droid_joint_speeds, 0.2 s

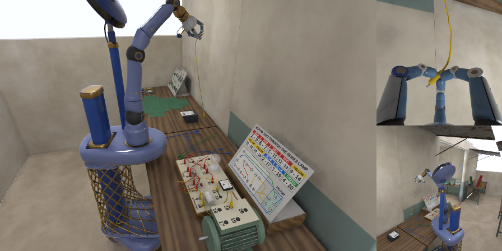R joints -75 2 -42 49 3 82 -57, 429 271 763, 59 43 -68, -18 89 41, 7, tips 0 -14 131, 7 7 129, -7 7 129. Torso joints 585. Base. Camera 405 -1095 909, -3 88 -48, 100 4 1

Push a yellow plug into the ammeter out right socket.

[0.01, 0.00, 0.00, -0.03, 0.02, 0.01, 0.01, 1.00, 0.000, 0.000, 0.000, 0.000, 0.000, 0.000, 0.000, 0.000, 0.000, 0.000, 0.000, 0.000, 0.00]
